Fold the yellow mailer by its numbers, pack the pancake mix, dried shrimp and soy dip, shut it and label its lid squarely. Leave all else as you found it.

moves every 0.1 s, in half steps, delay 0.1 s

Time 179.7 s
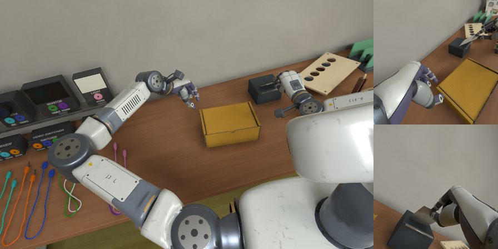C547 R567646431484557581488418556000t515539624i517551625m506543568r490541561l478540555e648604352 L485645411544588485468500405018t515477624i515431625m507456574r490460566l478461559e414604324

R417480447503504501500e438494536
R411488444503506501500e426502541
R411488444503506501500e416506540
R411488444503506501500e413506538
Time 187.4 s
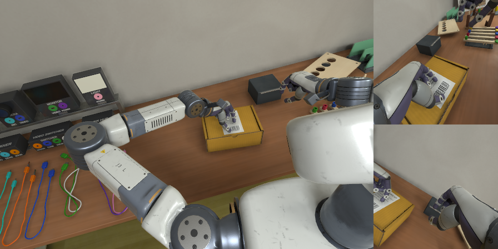C547 R564635398471589534472458586010t515529625i515564626m506543574r490540566l479539560e665598334 L517660391538591481451502413022t516479625i515427625m507456574r491459565l479461559e420603332

R501502502
hold
Lt497499500
R499502503t500489500i500511500 L500498500t497512500i500487500
Rt500477500i499523500 L496468501500498500500t497527499i500471499
Rt500468500i499532500 L479442497501494502500t498536497i501465497e486472475
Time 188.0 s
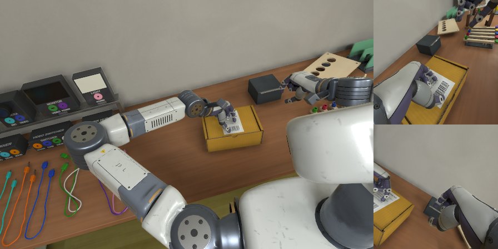C547 R565636398471589534472458587019t515523625i515571626m506543574r490540566l479539560e665598334 L517660391537591481451502413032t514485625i515419626m507456574r491459565l479461559e420603332

Rt501472499i501527499 L456432491502488503500t501522497i501483498
Rt500482498i501517497 L431442483502482506500t502509498i500495499
Rt500491498 L412452479501478509500
L402458478502476511500
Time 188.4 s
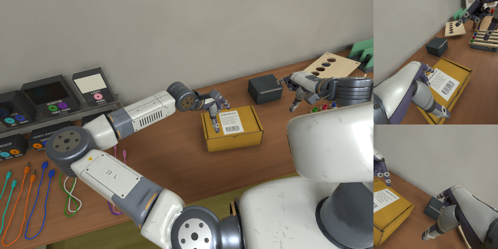C547 R565636398471589534472458587068t515489624i515602625m506543574r490540566l479539560e665598334 L504646388536592486461501408073t515513622i515394623m507456574r491459565l479461559e413598320

L400460479502476511500
L402458478500474512500
L400458479500474512500
L399462477500474512500
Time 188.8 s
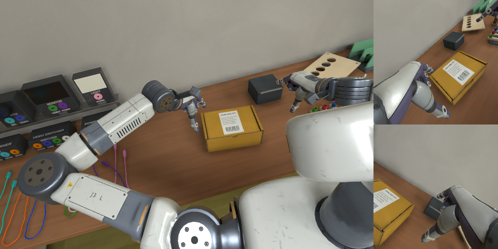C547 R565636398471589534472458587070t515488623i515602625m506543574r490540566l479539560e665598334 L487639385531595493476500403073t515513622i515394623m507456574r491459565l479461559e407600308

L398462479500474512500
L419470482499480510500
L456484491
L489496498499498503500
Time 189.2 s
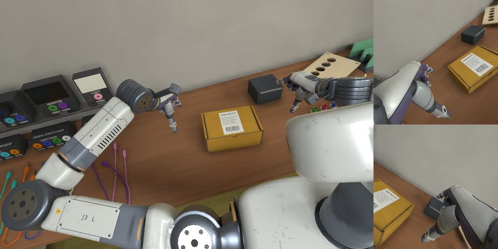C547 R564636398471589534472458586070t515488623i515602625m506543574r490540566l479539560e665598334 L469632381526597498492500400073t515513622i515394623m507456574r491459565l479461559e403604295

hold
hold
hold
hold
R499500498
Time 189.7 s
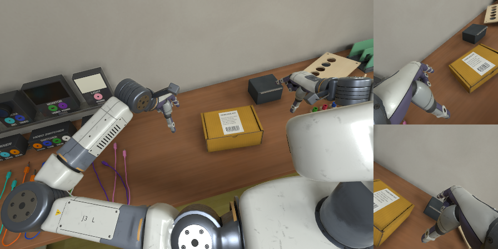C547 R565636398471589534472458587070t515488623i515602625m506543574r490540566l479539560e665598334 L468632381525597498492500400073t515513622i515394623m507456574r491459565l479461559e403605294

R501498497
hold
hold
hold
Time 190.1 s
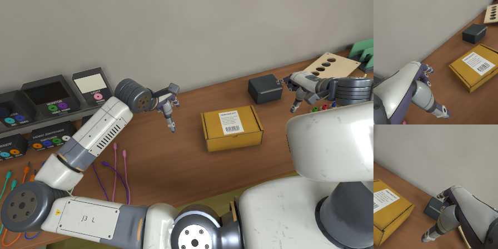C547 R565635397471589534472458587070t515488623i515602625m506543574r490540566l479539560e665598334 L468632381525597498492500400073t515513622i515394623m507456574r491459565l479461559e403605294

hold
hold
hold
hold
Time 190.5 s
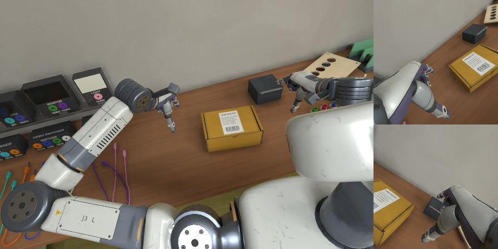C547 R565635398471589534472458587070t515488623i515602625m506543574r490540566l479539560e665598334 L468632381525597498492500400073t515513622i515394623m507456574r491459565l479461559e403605294

hold
hold
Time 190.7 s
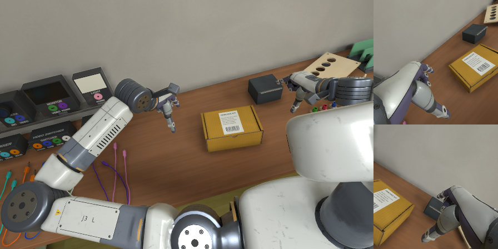C547 R565635398471589534472458587070t515488623i515602625m506543574r490540566l479539560e665598334 L468632381525597498492500400073t515513622i515394623m507456574r491459565l479461559e403605294

hold
hold
hold
hold
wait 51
done
